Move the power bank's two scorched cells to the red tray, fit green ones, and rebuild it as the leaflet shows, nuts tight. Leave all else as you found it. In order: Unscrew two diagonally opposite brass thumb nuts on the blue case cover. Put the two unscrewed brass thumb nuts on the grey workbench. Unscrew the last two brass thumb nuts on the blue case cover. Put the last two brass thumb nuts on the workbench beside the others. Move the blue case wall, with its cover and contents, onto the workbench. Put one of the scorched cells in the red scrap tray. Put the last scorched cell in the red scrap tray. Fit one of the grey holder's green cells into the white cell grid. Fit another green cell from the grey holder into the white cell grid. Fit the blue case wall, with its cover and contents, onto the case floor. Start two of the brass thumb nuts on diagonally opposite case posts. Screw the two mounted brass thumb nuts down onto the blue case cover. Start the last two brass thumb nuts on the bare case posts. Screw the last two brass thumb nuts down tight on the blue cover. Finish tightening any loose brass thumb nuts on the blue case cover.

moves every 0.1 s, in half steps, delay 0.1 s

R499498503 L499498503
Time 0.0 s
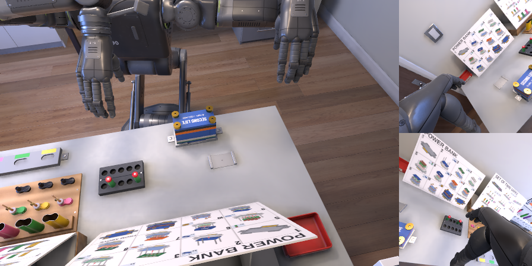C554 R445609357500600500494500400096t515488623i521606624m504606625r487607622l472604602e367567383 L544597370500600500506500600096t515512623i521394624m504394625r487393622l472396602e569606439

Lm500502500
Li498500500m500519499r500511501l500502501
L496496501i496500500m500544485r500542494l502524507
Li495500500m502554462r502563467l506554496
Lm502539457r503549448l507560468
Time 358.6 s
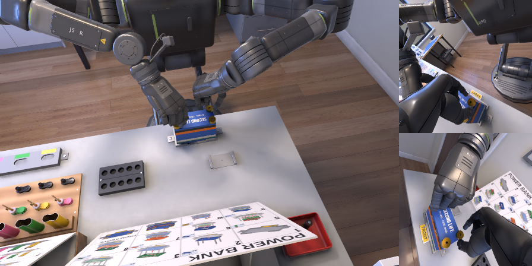C554 R479638360499600500579500439014t515526624i515567625m507543571r490541561l479539556e386564387 L502638374500600500596500470014t515473624i515432626m506456570r490459562l479461557e584588412

R496500501500424500500l500500502e470610463 L501500502498426501500m500500502r500500502
R496498501500424500500m500500502 L499496503500424500500m500500502
R499498503500424500500m500501502r500500501l500500502 L500496504500426500500m500500502r500500501l500500501
R501500502500424500500 L500498504498426501500r500501501e486422536
R501498502500426500500 L501498502499428503500e468406534
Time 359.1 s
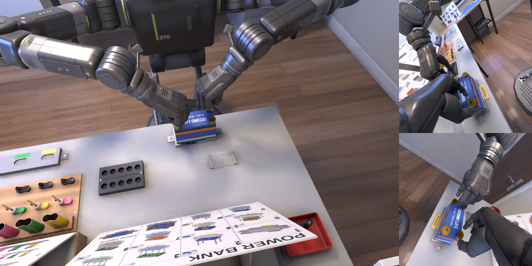C554 R478638360499600500600501502014t515526624i515568625m507543573r490540566l478539559e380586379 L503638374501600500593499537015t515474625i515432626m506456573r490459565l478461559e589577424

R499498503500430500500 L499496503501432502500m500500501r500501501
R499498503500434500500e546522475 L499498503500434500500e464448508
R500498500500434500500 L499498503500432500500e480486489
R502500499500426500500 L501498502500424500500e487518467
R503500501500412500500 L500496500500412500500e469508454
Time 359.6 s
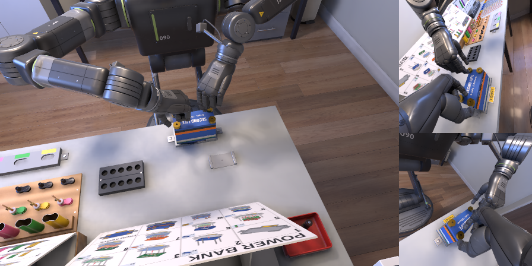C554 R478638360500600500580500561015t515526624i515568625m507544574r490540566l478539560e391593372 L503638375500600500554500584015t515474625i515432626m506456574r490460566l478460559e582561428

R501500502498402501500 L498498501500400500500
R499496503498396501500e597502483 L496496501498394501500
R497500503498402501500 L496498501497400499500
R499502503500414500500e576496495 L499502503499412498500e408470464
R501506502499434503500e556484501 L499508503502434499500
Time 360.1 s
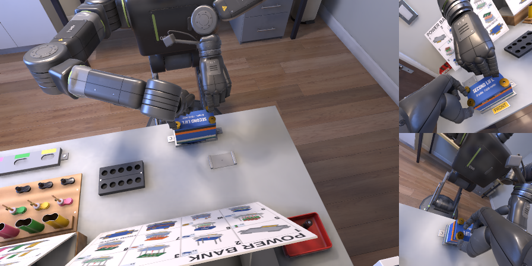C554 R479638360501600500506500600015t515526624i515568625m507544574r490540566l478539560e413596367 L503638374500600499471501596015t515474625i515432626m506456574r490460566l478460559e566557417

R501512502499456503500e538484502 L499514503502456499500
R501516502498476501500e520492501 L501516502502474499500
R500514500498488501500e510494503 L501514502500486500500
R498510501498494501500e505494502 L499510503
hold
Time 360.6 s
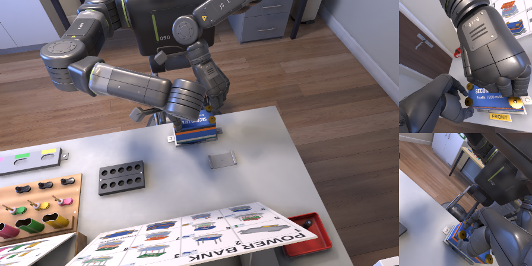C554 R479641360500600500469500595015t515526624i515568625m507544574r490540566l478539560e421593368 L503641374500600500438500578015t515474625i515432626m506456574r490460566l478460560e554555411

hold
hold
R501498502500504500500t500502500i500498500 L500498500500502500500t500496500i500503500
R501498502500506500500t500504500i500496500 L500496500500506500500t500493500i500505500
R501498502500506500500t500504500i500496500 L501498502500508500500i500505500
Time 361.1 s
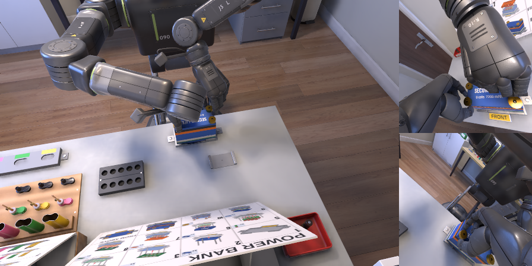C554 R479642360500600500470500595013t515527624i515567625m507544574r490540566l478539560e421593368 L503642374500600500438500579012t515472625i516433626m506456574r490460566l478460560e554555411

R499498503500508500500t500504500i500495500 L499498503500508500500t500499500i500506500
R499498503500510500500t500504500i500495500 L501498502500510500500t500497499i500502500
R501498502500516500500t500503499i500497499 L501498502500514500500t501491498i501507498m500500499r500500499l501500499
R501498502500528500500t501508497i501492497m500500497r500500498l501500498 L501498502500528500500t501484495i502513495m500500497r500500497l501500497
R499498503500542500500t501514496i502487495r500500497 L501498502500542500500t501480493i503517493
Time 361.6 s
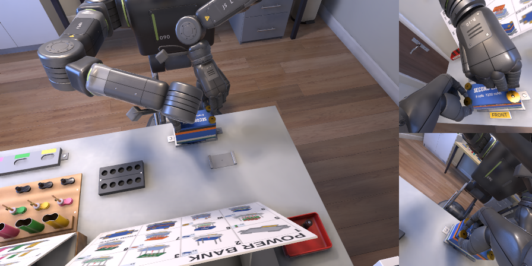C554 R479642360500600500481500598009t515530624i515563626m507544574r490540566l478539560e420593368 L502642374500600500448500585008t516470625i516437626m506456574r490460565l479460559e556556412

R499498503499558498500t502511497i502489497m500500497r500500497l501501497e453498502 L501498502500558500500i502516494m500500497r500500497l500500497e555512523
R500496500499568498500t502505499i501495499m500500497r500500497 L501498502500568500500m500500497r500500497
R498496501500574500500m500500497r500500497l501500498 L501496502500574500500m500500497r500500497l501500498
R501498502500576500500t503507498i501493498m500500497r500500497l500500498e432494512 L501496502498576501500m500500497r500500497l501499498e577532536
R501498502499576498500t502509498i501491497m500500497r500500497l500500498 L501496502498576501500
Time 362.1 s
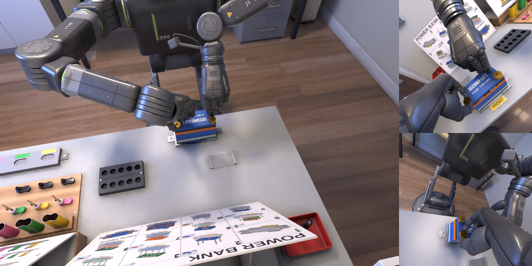C554 R479642360499600500537500593007t514531624i516563625m507544569r490540561l479540556e407593369 L502642374500600501502499600006t517468624i515438625m507456569r490460561l479460555e571560417

R498496501499574498500t502510497i501489496m500500497r500500497l500500498e432488519 L501496502498576501500t499482494m500500497r500499497l500500498
R498498501499574498500t501505499i500495499m500500497r500501497l500501498 L502498499500576500500
R498498501500574500500t502506498i501494498m500500497l500501498e441476526 L500498500500576500500m500500497l500500498
R498496501500574500500t502507498i501492498 L500496500500574500500
R500498500499572498500i501492498m500501498r499501499l500501499 L500496500499572503500m500499497r499499499l500499499e532556498
